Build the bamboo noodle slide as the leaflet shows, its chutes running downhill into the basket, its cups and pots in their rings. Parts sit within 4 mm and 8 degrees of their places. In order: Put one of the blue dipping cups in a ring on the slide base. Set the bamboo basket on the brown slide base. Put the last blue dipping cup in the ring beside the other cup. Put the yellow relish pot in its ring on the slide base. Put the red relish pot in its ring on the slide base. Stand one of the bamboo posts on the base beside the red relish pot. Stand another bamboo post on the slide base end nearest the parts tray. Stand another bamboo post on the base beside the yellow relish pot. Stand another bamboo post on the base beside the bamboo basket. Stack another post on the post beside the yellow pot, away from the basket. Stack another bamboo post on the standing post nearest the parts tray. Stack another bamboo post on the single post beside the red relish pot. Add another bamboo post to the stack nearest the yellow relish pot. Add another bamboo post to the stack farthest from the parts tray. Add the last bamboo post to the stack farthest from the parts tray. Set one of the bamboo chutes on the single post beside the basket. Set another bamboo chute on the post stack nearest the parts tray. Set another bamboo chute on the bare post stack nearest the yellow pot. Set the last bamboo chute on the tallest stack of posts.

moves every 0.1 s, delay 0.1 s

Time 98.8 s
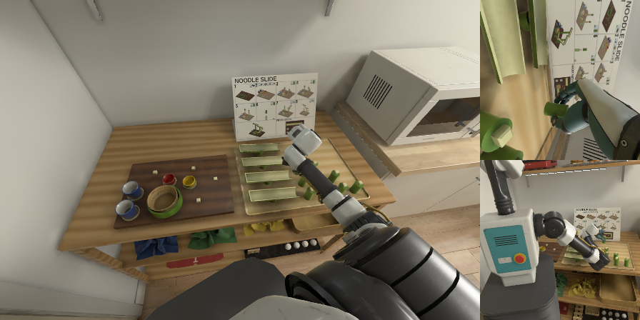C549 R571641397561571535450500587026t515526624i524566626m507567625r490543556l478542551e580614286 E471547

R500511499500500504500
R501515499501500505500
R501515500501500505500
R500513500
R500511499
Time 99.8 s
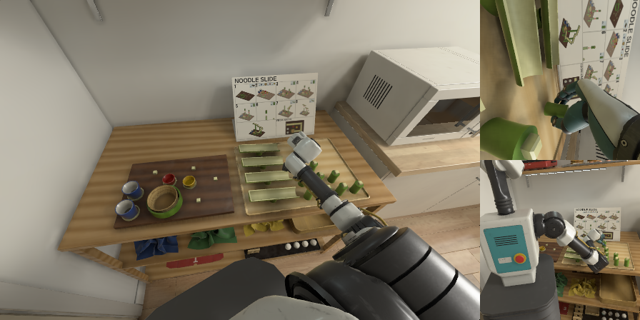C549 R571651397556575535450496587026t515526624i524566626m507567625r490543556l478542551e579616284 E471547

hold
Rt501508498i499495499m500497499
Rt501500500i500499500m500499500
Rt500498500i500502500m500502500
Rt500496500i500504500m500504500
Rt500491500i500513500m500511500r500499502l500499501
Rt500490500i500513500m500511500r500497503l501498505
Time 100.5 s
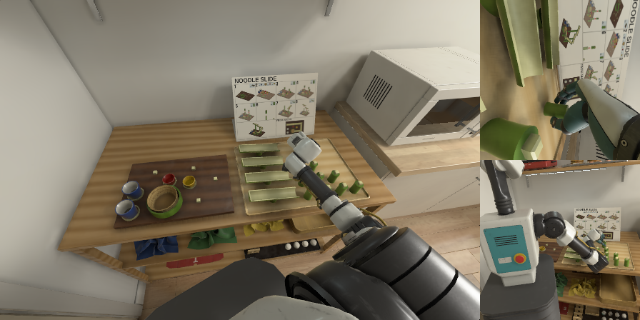C549 R571651397556575535450496587031t515523624i524568626m507569625r490543556l478542551e579616284 E471547

Rt500494500i500508499r500498506l500499503
Rr500499504l501498504
Rl501498503
Rr500500502l501499503
Rr500500502
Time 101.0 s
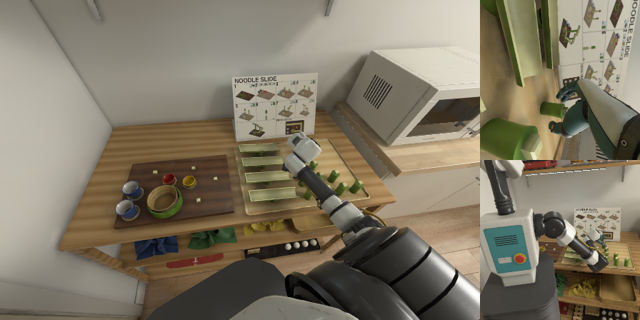C549 R571651397556575535450496587051t515514624i524580625m507580626r490540562l479539557e579616284 E471547

Rr500500502l500500502
Rr500500502
Rr500500502
R498497499r500500502
R497494497
R493489495
R490482493
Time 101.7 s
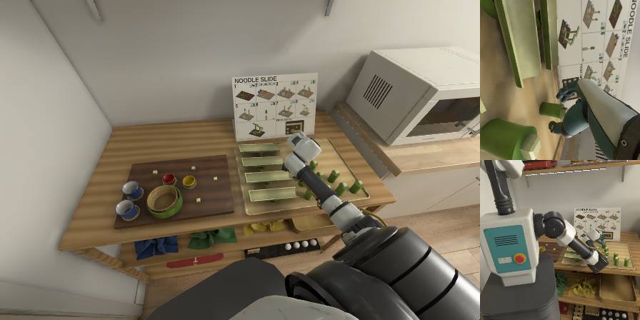C549 R570650397556575535450496587051t515514624i524580625m507580626r490540566l479538559e579616283 E471547

R487473491
R485464490
R486467491
R492481495
R497493498
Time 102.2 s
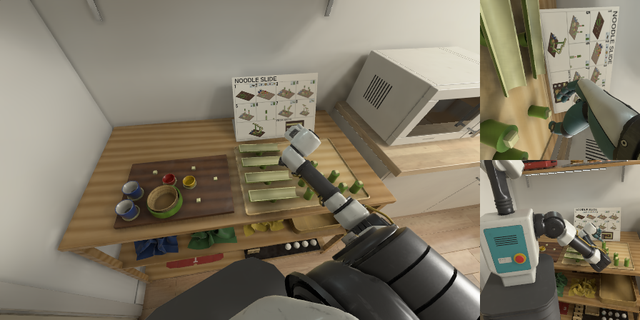C549 R564637393556575536450496587051t515514624i524580625m507580626r490540566l479538559e582613284 E471547

hold
hold
R500499500499500502500
R501498500498499504500
R503498501496498506500
R504498502494497508500
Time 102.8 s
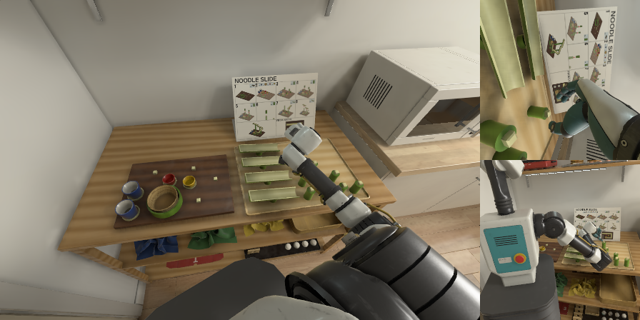C549 R564637393554577535450496587051t515514624i524580625m507580626r490540566l479538559e584612285 E471547

R506499504492497511500
R507499504491496513500
R507499504490496514500
R507498504490496514500
R507498504490496513500
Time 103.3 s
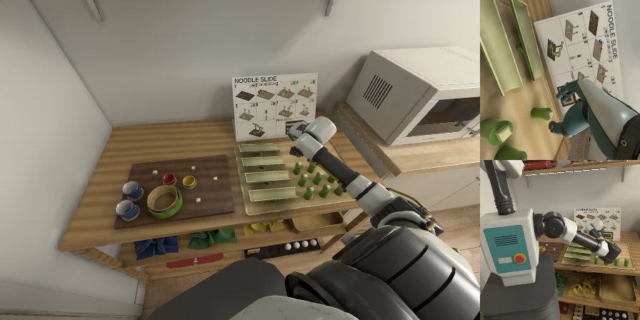C549 R567638395536589526446498584051t515514624i524580625m507580626r490540566l479538559e594599289 E471547

R507498504490496513500
R507499505490497513500
R507499505489497514500
R506499504490496513500
R505498503491496511500
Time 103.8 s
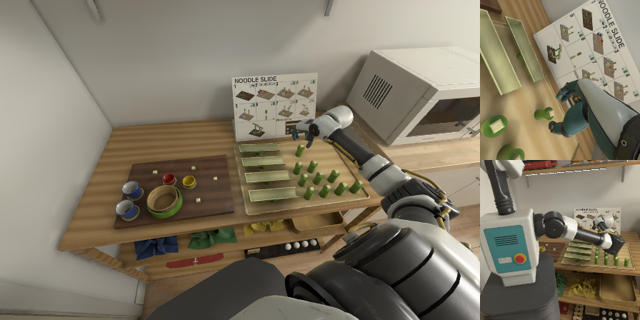C549 R570639397514598510441500581051t515514624i524580625m507580626r490540566l479538559e596590295 E471547

R504499502493497508500
R502499501495498506500
R500499500497499503500
hold
R499498498500500500500
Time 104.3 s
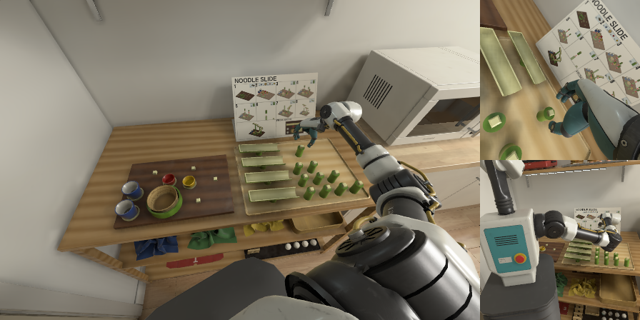C549 R571639398500600500437500578051t515514624i524580625m507580626r490540566l479538559e591590300 E471547

hold
hold
R500505499t500505500i500495500m499495500
R500514498
R499521497t500505500i500495500m500495500
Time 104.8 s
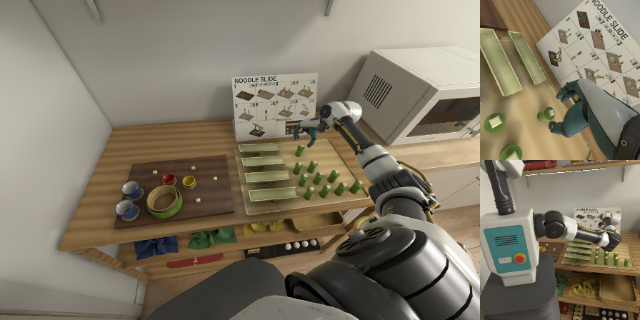C549 R571640398500600500437500578049t515515625i524579625m507579626r490540566l479538559e591591300 E471547

R499522497t500504500i500495500m500495500
R500518498501500500500t500504500i500495500m500495500
R500513498t500504500i500496500m500495500
R500506498t500505500i500496500m500495500
Rt500505500i500496500m500495500
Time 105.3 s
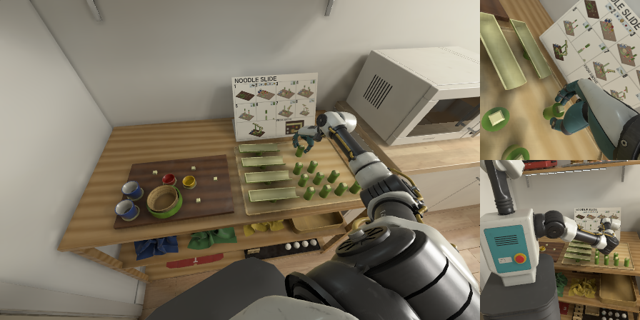C549 R572650397500600500437500578033t515522625i524570625m506570626r490540566l479538559e588595300 E471547

Rt500505500i500496500m500494500
R499498499t500500499i500496500m500499500
Ri500495500
Rt500506499i500499500m500497499
Rt501512498i499499499m500495498r500500498l500501499
